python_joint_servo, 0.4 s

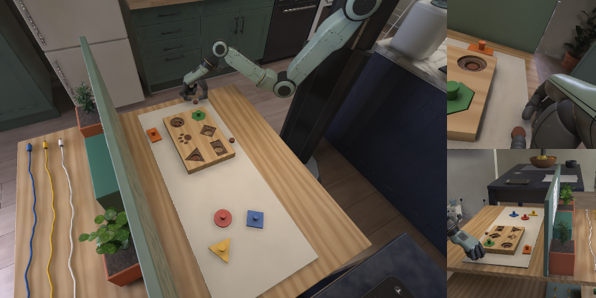R joints 65 17 102 22 -86 -8, 417 -467 26, 19 18 -97, 68 -74 -1, 16, tips 23 31 129, 23 81 131, 8 52 89, -14 48 79. Torso joints 633. Base. Camera 1073 103 748, -54 -32 -78, -57 82 6
arm.servo_j([1.141, 0.300, 1.781, 0.389, -1.508, -0.134])
arm.gripper.move(0.016)
arm.move_thumb(0.023, 0.031, 0.129)
arm.move_index(0.023, 0.081, 0.131)
arm.move_middle(0.008, 0.052, 0.089)
arm.move_ring(-0.014, 0.048, 0.079)
torso.move(0.633)
base.move(0.000, 0.000, 0.000)

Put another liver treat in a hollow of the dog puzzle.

arm.servo_j([1.141, 0.289, 1.761, 0.389, -1.476, -0.145])
arm.gripper.move(0.010)
arm.move_thumb(0.022, 0.035, 0.129)
arm.move_index(0.024, 0.073, 0.131)
arm.move_middle(0.008, 0.052, 0.090)
